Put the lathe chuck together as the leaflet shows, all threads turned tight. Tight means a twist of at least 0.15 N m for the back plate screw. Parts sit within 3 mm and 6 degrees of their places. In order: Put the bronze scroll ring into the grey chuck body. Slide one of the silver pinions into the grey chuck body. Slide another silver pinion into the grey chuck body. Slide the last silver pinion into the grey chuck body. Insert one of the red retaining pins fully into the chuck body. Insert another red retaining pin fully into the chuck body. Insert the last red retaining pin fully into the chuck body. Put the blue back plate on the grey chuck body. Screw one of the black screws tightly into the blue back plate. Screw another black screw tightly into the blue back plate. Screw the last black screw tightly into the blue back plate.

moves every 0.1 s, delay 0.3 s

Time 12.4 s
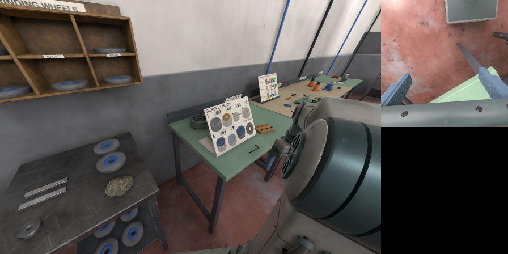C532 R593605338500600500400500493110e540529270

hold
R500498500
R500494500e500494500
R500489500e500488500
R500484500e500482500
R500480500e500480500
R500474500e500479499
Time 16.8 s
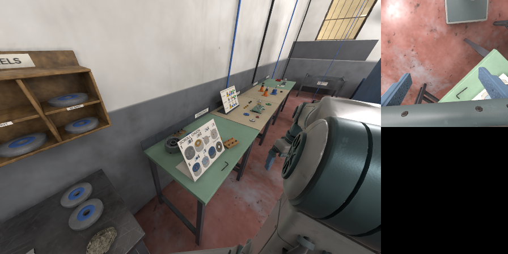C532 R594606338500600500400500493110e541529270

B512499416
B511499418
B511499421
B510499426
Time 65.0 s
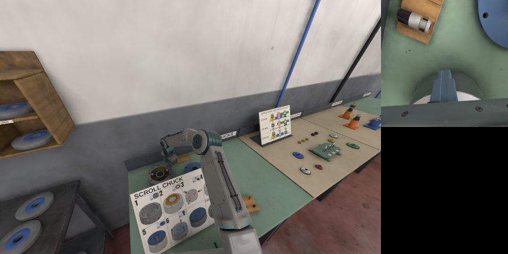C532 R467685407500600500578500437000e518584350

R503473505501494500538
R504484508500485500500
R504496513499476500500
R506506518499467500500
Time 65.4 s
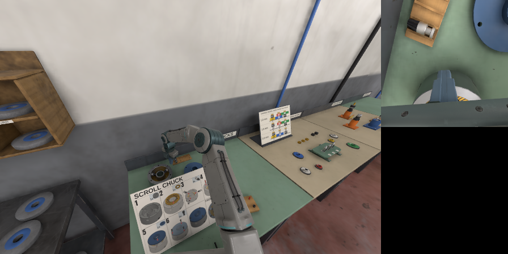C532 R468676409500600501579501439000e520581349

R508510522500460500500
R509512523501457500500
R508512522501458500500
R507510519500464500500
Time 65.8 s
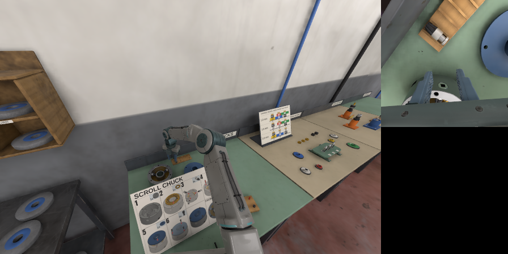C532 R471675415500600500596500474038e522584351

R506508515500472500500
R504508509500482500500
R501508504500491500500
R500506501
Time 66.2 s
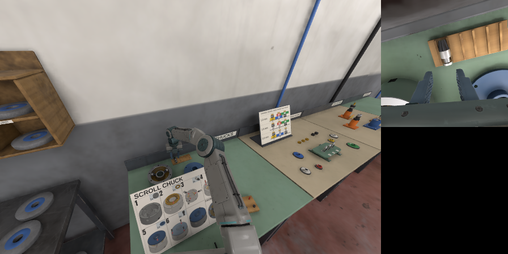C532 R474680424500600500596500529038e523595355

hold
hold
hold
R500504500
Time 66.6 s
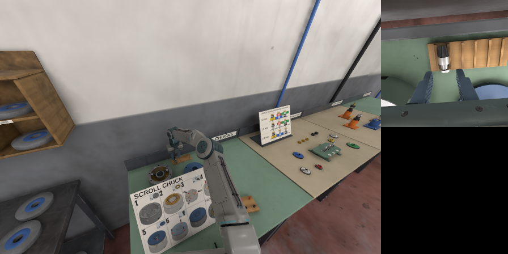C532 R474682426500600500591500541038e523600357

R500510501500501500500
R500517501
R499520500500501501500
R499518500
R500513500501501500500
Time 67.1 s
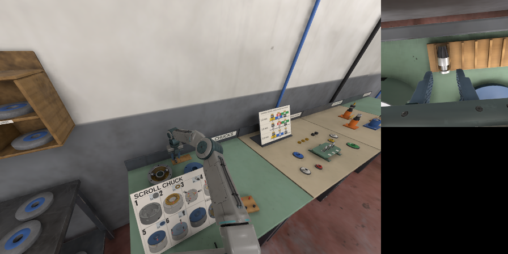C532 R474684426500600500592500540038e522601357

R500506500
R500501499500500500500
hold
hold
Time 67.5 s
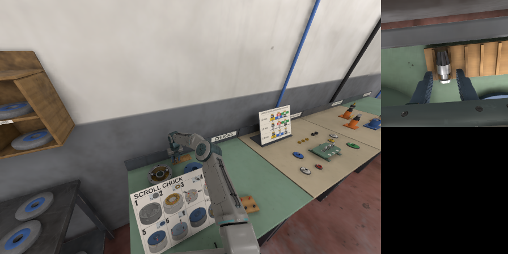C532 R474692426500600500592500539038e522605358

R500500500500500500462
hold
hold
hold
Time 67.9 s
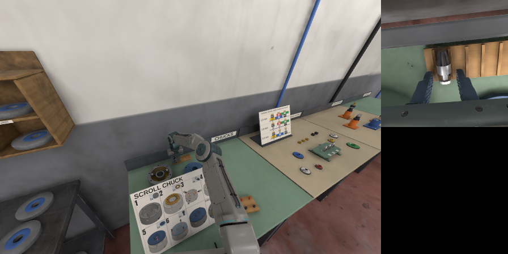C532 R474692426500600500592500539038e522605358

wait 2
R501494500
R500487500
R499474498
R498464493
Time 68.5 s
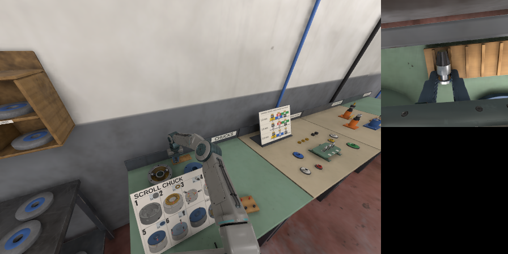C532 R474692426500600500592500539021e522604358

R494459483
R489462471500501500500e509462489
R483469459e508461486
R480476450
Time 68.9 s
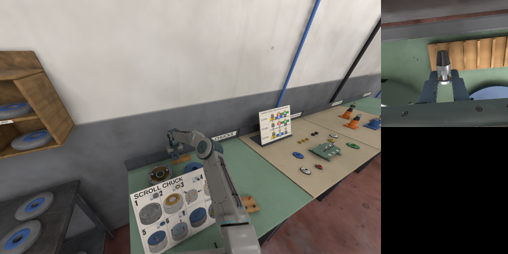C532 R474683425500600501592500539021e523598356

R479480446499501500500
R479481446
R479483449499501500500
R481485453500501500500
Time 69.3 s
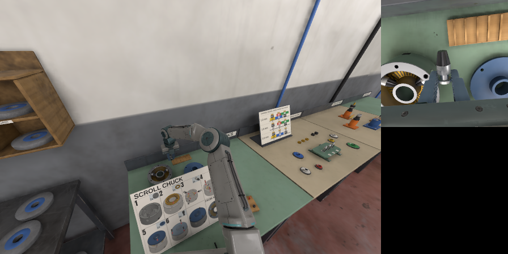C532 R467669409500600501592500538021e526581350

R485491462
R489498472500501500500
R494505484
R497509493
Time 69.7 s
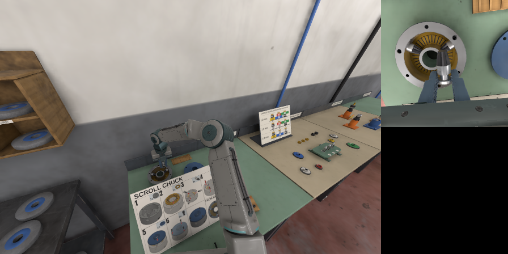C532 R459662387500600501593500537021e525568342

R499507499
R500503500
hold
hold
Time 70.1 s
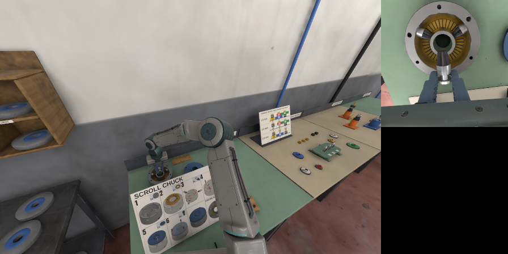C532 R456664379500600501593500536021e523565339

R502502495
R505505489
R509509479
R512513470
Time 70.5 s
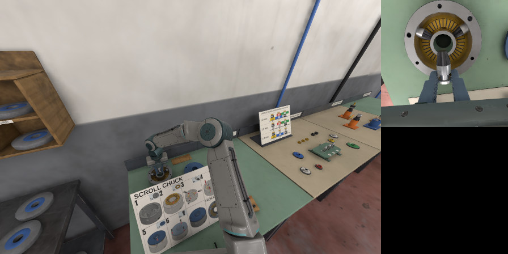C532 R455664379500600501593500536021e523565339

R515519463
R515524462
R512530470499500500500
R507533482
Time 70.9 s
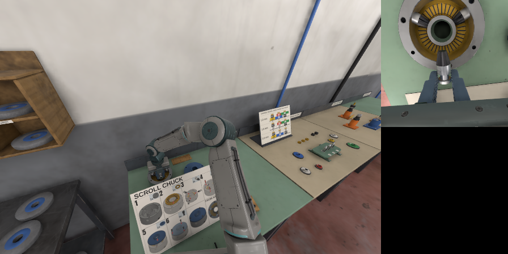C532 R459668371500600501593500536021e525562337

R502528495
R498518504
R496508509
R496502513
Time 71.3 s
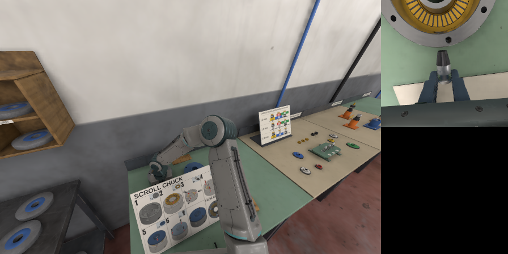C532 R464681359500600500593500536021e523562337

R495499514
R495499514
R495499512
R496500510
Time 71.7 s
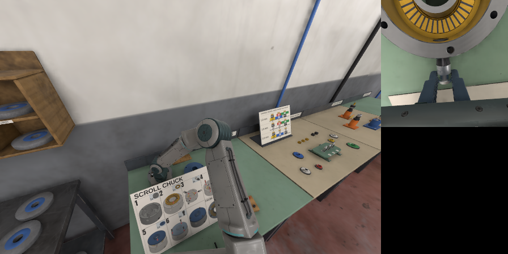C532 R462686362500600500593500536021e521566340

R497500507
hold
hold
hold
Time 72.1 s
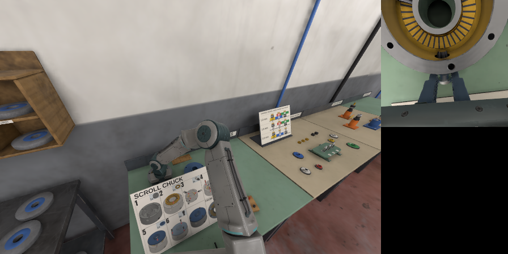C532 R460685367500600500593500536021e521569342

R501500500500500500510
R501500500500500500508
hold
R500500500
R501500497
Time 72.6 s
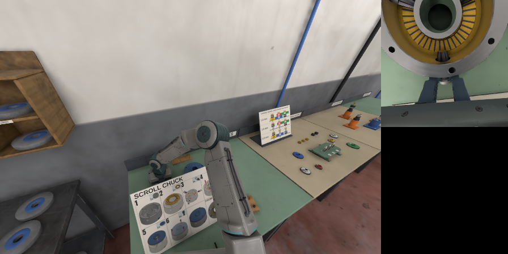C532 R460685368500600500593500536031e521569342

R503500492
R505500488
R506500486
R505501489
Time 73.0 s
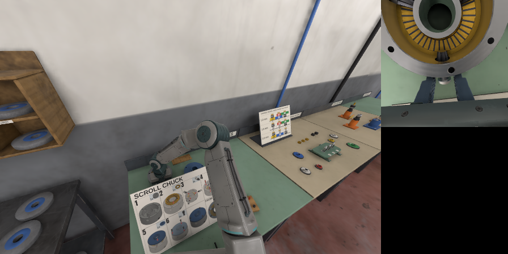C532 R460685367500600500593500536029e521569342

R502500495
hold
hold
R500500500500500500471
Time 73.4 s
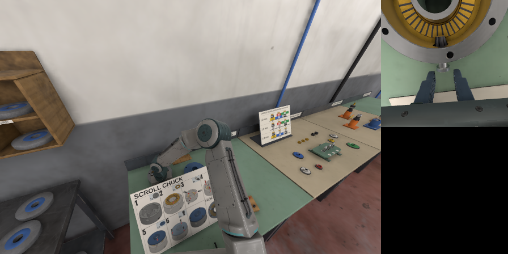C532 R462686363500600500593500536029e521566340

hold
hold
hold
R499500501
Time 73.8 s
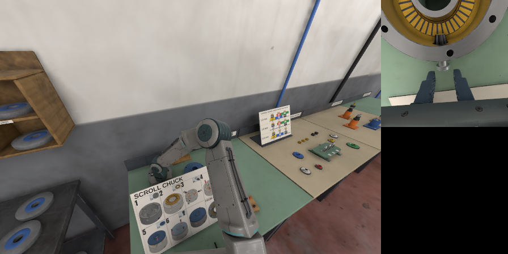C532 R462686362500600500593500536019e521566340

R498500504
R497500508
R496500510
R496500511
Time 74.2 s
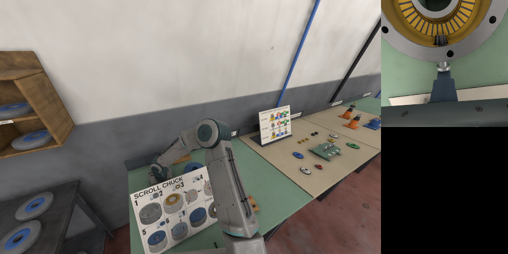C532 R462686363500600500593500536000e521566340

R497500509
R498500507
hold
hold
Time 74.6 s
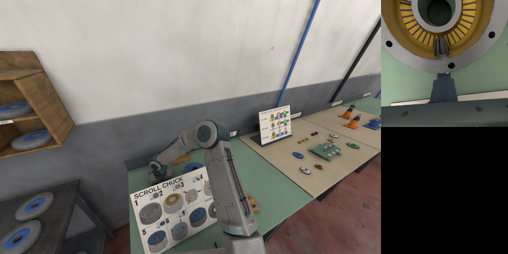C532 R460686367500600500593500536000e521568341

hold
R502498495
R504495490
R503484491
R503473495
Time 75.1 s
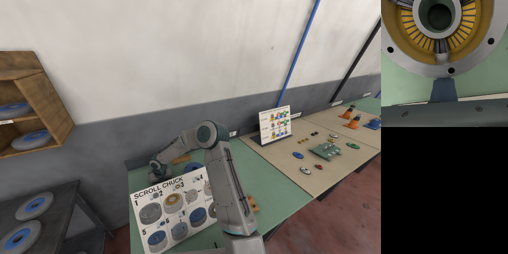C532 R460686368500600500593500536000e521569342

R507466500500502500500
R515465503500504500520
R528475509500508500500
R541488514499512500500
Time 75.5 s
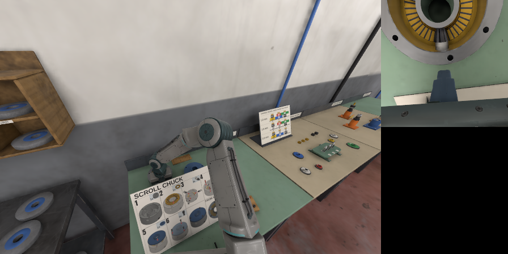C532 R461679365500600501593500536000e523564338

R551497518499516500500
R557501520500517500500
R560502520500518500500
R560503521500518500500
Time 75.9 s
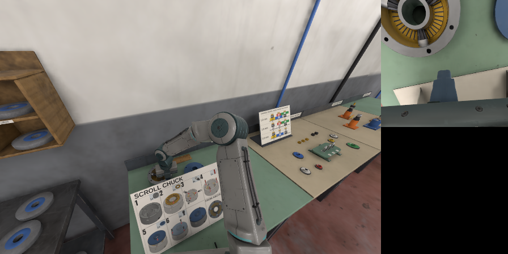C532 R472669368500600501597500525000e532557333

R560503521500518499500
R560503521500518499500
R560502521500518500500
R561502521500518500500
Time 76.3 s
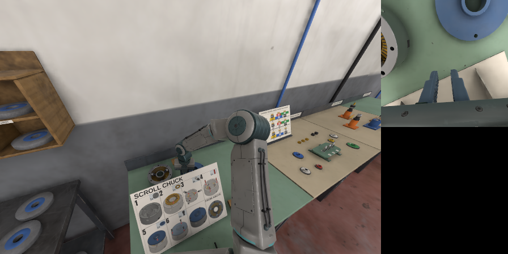C532 R497670377499600500600501499020e545554330

R561503520500518500500
R560503517500519500500
R561503509500521499500
R559503499500523499500
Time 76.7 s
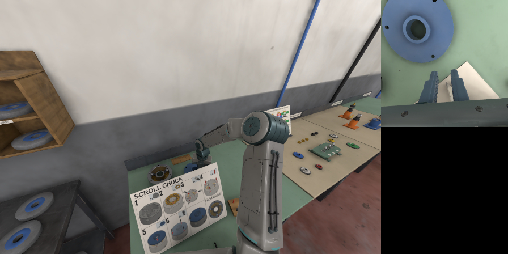C532 R526671387500600500595500470020e559555328

R552503481500524500500
R542503464500525500500
R528502449500523499500
R517502442500521499500
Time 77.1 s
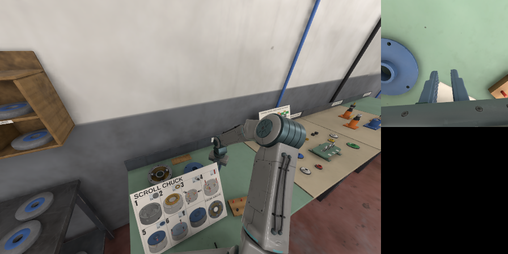C532 R548672389500600500584500445020e566556326

R510502440500519500500
R507503443500517500500
R505508453500513500500
R503513467499509500500
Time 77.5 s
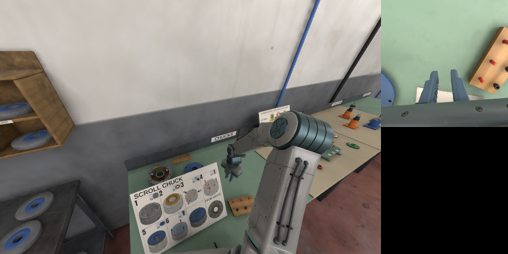C532 R562673367500600501558500418020e567545310

R502516482499505500500
R501514493
R500509498
hold
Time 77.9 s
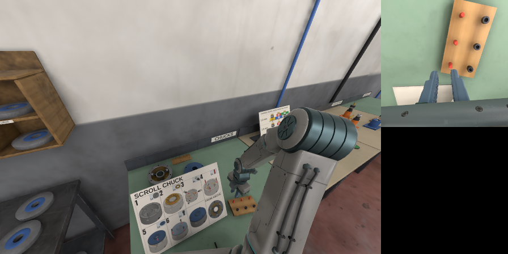C532 R564677351500600501544501410020e565542306

R500500500500500500500
hold
R500500500
R500504500
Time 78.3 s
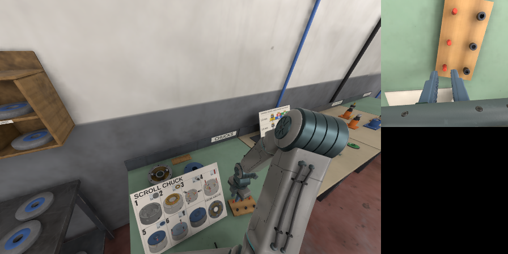C532 R564681349500600501542500409020e565544309

R500508500
R500514500
R500517500
R500515500
R500511500
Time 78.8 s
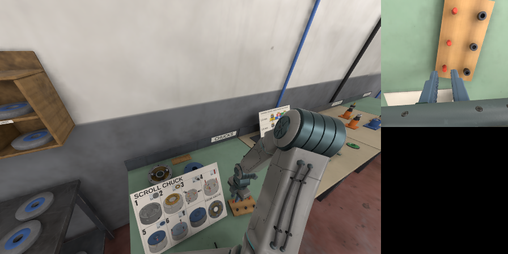C532 R564682349500600500542500409020e566544310

hold
R500502500
hold
R500500499500500500480
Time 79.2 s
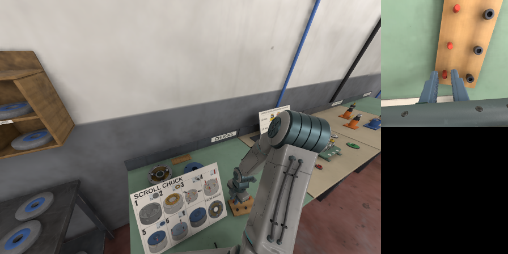C532 R564689349500600500542500409020e566548316

hold
hold
hold
hold
hold
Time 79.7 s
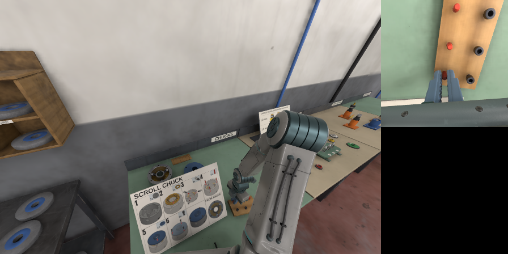C532 R564689348500600501542500409007e566548316

R500493500
R500485501
R499473503
R499465507
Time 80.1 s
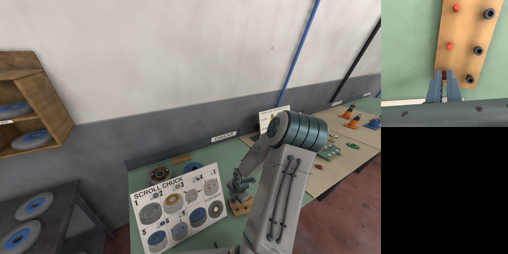C532 R564688348500600500542500409007e566548315

R498468520
R496476534
R494486550
R492493559
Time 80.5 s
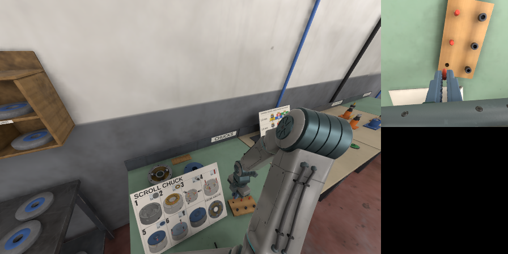C532 R564675353500600501542501409007e565542306

R487496561
R479495559
R466494549
R454495537
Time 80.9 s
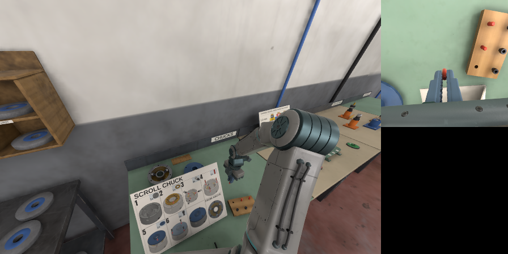C532 R561671372500600500542500409007e565546312

R444495520
R439494506
R438495494
R438496487
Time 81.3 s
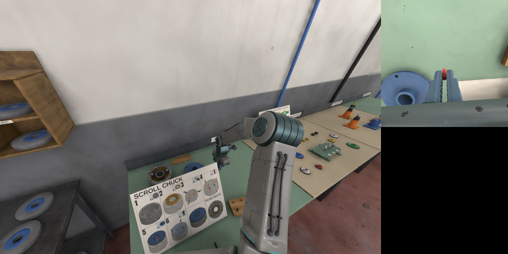C532 R545669391500600500542500409007e561553324

R438496484
R438495484
R438496484
R439496484
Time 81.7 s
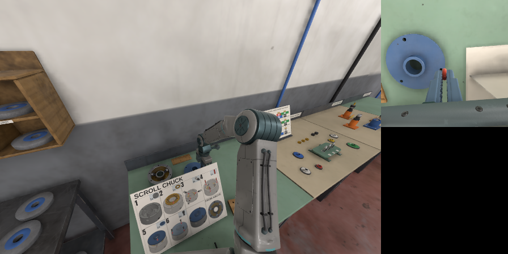C532 R519667388500600501542501409007e548552327

R439496484
R439496484
R440496485
R443497486
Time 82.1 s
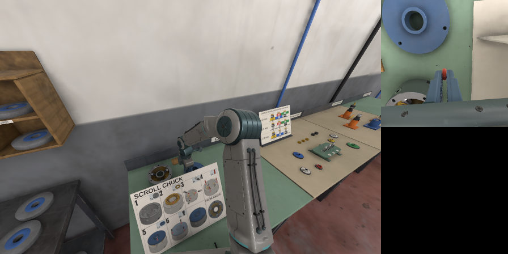C532 R493665381500600501542501409007e535551327

R454503489
R467509492
R482513495
R493513498
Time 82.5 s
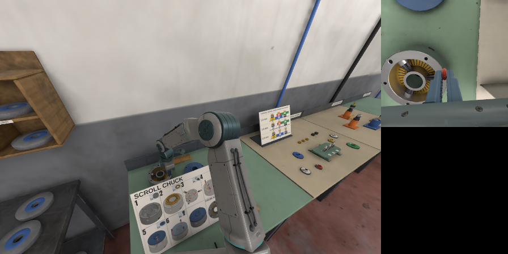C532 R468664375500600501542500409007e522553327

R499509500
R500503500
hold
hold
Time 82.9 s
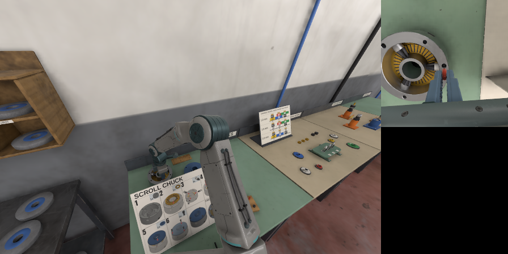C532 R461669373500600500542501409007e515556329

R500503500
R501507500
R501510500
R500511500
R500511500
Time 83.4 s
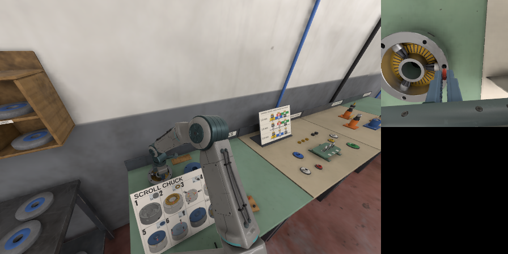C532 R461670373500600501542501409007e515557330

R500511500
R501511500
R501511500
hold
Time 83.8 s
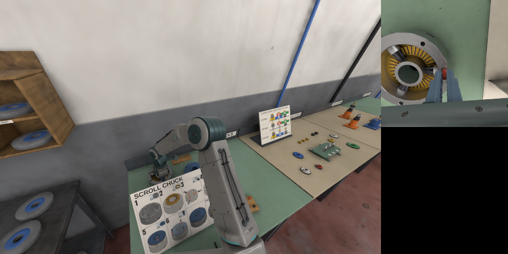C532 R461674373500600501542501409007e514559331

R501507500
hold
R501506500
R501506500499500499510
